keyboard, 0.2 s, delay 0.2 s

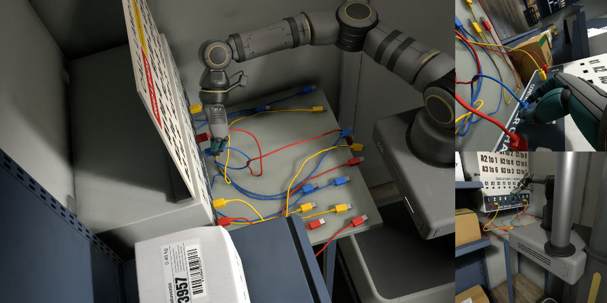R -181 891 570, -35 92 -14, 22 -7 -97, 4, tips 13 27 105, 13 49 106, 5 37 54. Base. Camera 1883, -14 84 53, 99 17 0

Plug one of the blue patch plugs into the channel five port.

> x4
